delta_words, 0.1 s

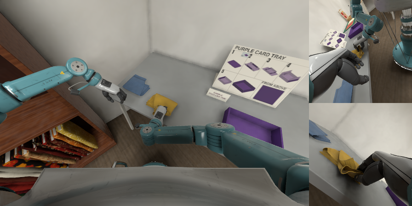R 51 565 325, 26 83 49, 39 -55 73, 3, tips 14 35 124, 21 52 126, 4 52 126. L -203 448 328, 0 100 0, -100 0 3, 35, tips 15 -22 125, 21 -72 126, 4 -72 125. Base. Head 0 55. Camera 602, 0 82 57, 100 0 0

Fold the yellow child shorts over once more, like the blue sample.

R left 2 near 2 tipnear 5 tipleft 2 open 38t501482500i500522500m500525500 L right 0t500500500i500500500m500499500 B500500500
